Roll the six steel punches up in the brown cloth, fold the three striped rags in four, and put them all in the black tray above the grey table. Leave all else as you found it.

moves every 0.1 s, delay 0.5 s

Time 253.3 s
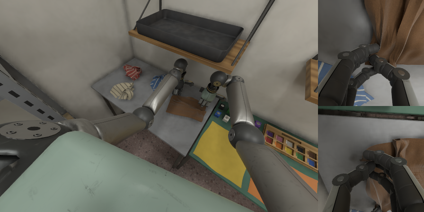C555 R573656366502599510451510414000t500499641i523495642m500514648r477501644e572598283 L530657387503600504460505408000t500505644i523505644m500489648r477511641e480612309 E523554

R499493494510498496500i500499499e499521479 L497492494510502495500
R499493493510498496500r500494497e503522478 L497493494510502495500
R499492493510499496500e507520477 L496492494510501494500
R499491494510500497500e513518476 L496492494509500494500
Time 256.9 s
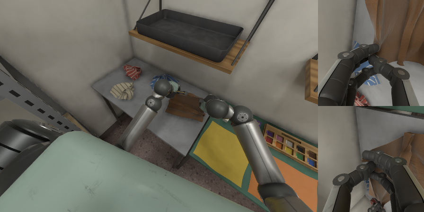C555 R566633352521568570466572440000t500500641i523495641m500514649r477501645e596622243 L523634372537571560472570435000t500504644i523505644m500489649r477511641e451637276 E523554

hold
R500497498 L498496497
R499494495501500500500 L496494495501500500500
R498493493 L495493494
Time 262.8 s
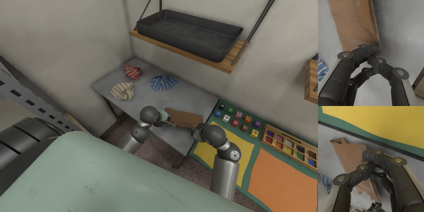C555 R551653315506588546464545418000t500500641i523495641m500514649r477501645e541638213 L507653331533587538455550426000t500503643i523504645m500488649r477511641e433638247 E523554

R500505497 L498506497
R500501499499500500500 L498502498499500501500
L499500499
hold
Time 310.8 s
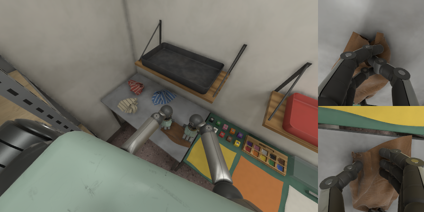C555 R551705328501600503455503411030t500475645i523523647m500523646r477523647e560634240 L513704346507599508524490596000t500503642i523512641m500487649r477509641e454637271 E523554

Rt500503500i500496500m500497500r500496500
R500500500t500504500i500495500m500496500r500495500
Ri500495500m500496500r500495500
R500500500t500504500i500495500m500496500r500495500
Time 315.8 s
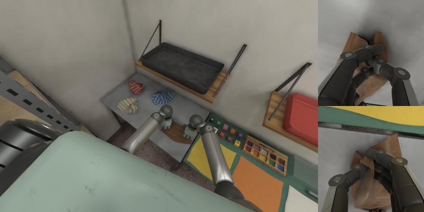C555 R552703330501600507456507410001t500490645i523500645m500508648r477503646e561634239 L513703346507599509525490596000t500503642i523512641m500487649r477509641e453637270 E523554

R499491500504500500500i500498499r500497498 L500492500503500498500
R499491499504500500500t500512494i500498499m500489495r500496498 L500492500502500498500
R500492499504500499500i500498499m500488495 L500492500502499498500
R500492499504500499500t500513494i500498499 L501492500502499498500
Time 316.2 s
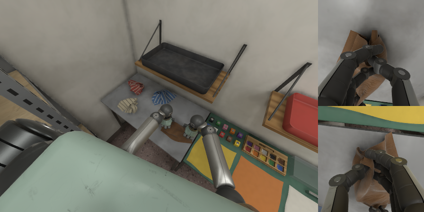C555 R552700330502599512455511411001t500490645i523499645m500509648r477501645e561635236 L513700347509599511524487596000t500503642i523512641m500487649r477509641e453638269 E523554

R499492499504500499500t500513494r500497499 L500492500
Rm500487495 L500494500501500499500
R500498499r500497499
Rt500514493i500499499r500496498
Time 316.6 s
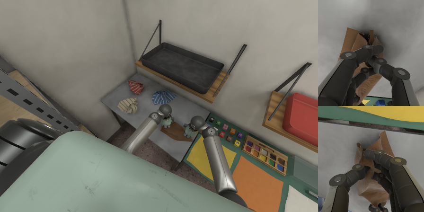C555 R551697330503598517456517412000t500491644i523497644m500509648r477500644e563636233 L514697347512598515523483596000t500503642i523512641m500487649r477509641e452638267 E523554

Ri500498499m500486494
Rm500485494
R500499499t500514493r500496498
Rt500515492
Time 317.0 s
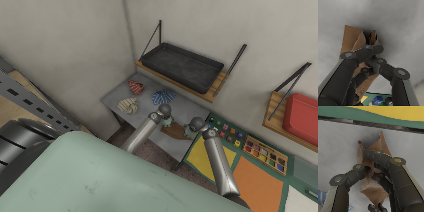C555 R551695330504598521456520413000t500492644i523496643m500510648r477499645e564636231 L514695348513598516522481596000t500503642i523512641m500486650r477509641e451638267 E523554

Ri500499500
R500498499501500500500t500516492m500484494r500496498 L500498499
R499495499503500500500i500499500m500484493 L500495499501499499500
R499492498504501500500t500516491i500499499m500483493r500495498 L499492500502499498500
R499491498504501500500t500516491i500498499 L499491499503499497500
R499492498504501500500m500482492 L499491499503499497500
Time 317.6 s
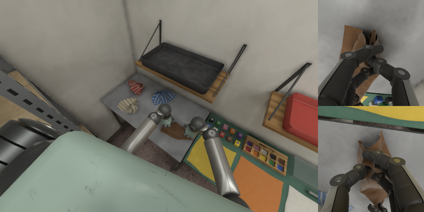C555 R551695330504598521456520413000t500492644i523494642m500510648r477498644e564636231 L514695348513598516522481596000t500503642i523512641m500486650r477509641e451638267 E523554

R499492499504501500500r500496498 L499491500502499498500
R499491499504501500500 L499491500502499498500
R499491499504501499500 L500491500502499498500
R499492498504500499500m500481492 L499491500502499498500
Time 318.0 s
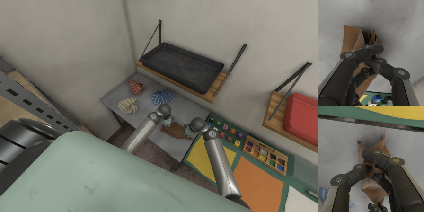C555 R551693330504597525455524414000t500494644i523493642m500511649r477497644e566637228 L513693348515597518521479596000t500502642i523512641m500486650r477509641e450638265 E523554

R499491498504500500500 L499491499502499498500
R498491498504501500500 L499491499503499497500
R498491498504501500500 L499491500503499497500
R499492499503501500500 L499492500502499498500
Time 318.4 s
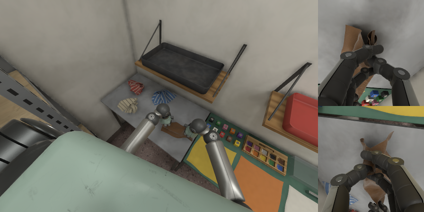C555 R550689330504595530454529416000t500494643i523492642m500511649r477496643e569637226 L513690348518596521519475595000t500502642i523512641m500486650r477509641e449639263 E523554

hold
R499498499501500500500
hold
hold
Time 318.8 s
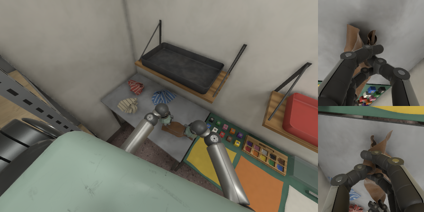C555 R550686329505593535454534418000t500494643i523492642m500511649r477495643e572636224 L513686348521595525516471594000t500502642i523512641m500486650r477509641e448639261 E523554

hold
hold
hold
hold
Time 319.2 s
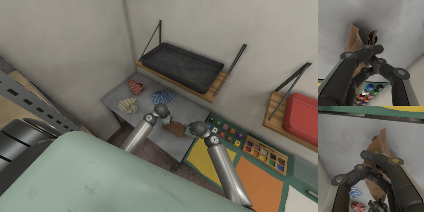C555 R549685329505593537453535419000t500495643i523492642m500512649r477494642e573636223 L513685349522594526515470594000t500502642i523512641m500486650r477509641e448639260 E523554

hold
R498496499501500500500 L498495500501499499500e502500496
R496493499502501500500 L497492500502499498500
R495492499503501500500 L497492500502499498500
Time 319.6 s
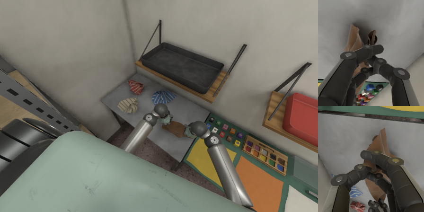C555 R550685329505593537453535419000t500495643i523492642m500512649r477494642e573636223 L513685349522594526515470594000t500502642i523512641m500486650r477509641e448639260 E523554

R495491499504501500500 L496492501502498498500
R495491500t500515492 L496492501502498498500
R496492499503501501500 L496492501502499498500
R495491499504501501500 L496492501503499499500
R495491499503500500500 L496491502503498499500
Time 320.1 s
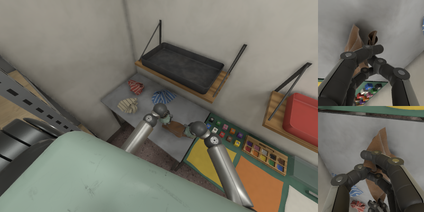C555 R548683329505592539453537420000t500495643i523492642m500512649r477493642e575636223 L512683349523593528514468594000t500502642i523512641m500486650r477509641e448639258 E523554

R495491500503500500500 L496491501502499498500
R496493499503501500500 L497492501502499498500
R498495499 L498495500
hold
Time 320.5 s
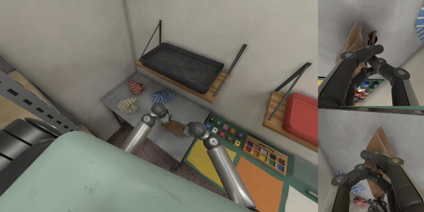C555 R547680329505590543451540423000t500496643i523492642m500513649r477493642e578635222 L511681350525592531511465593000t500502642i523512641m500486650r477509641e447639257 E523554

R499498499
hold
hold
hold
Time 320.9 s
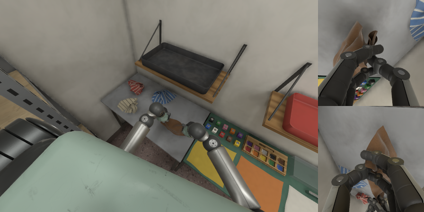C555 R545678329506588547450543425000t500496643i523492642m500513650r477493642e581634222 L510678351526590535508462592000t500502642i523512641m500486650r477509641e446639256 E523554

hold
hold
hold
hold
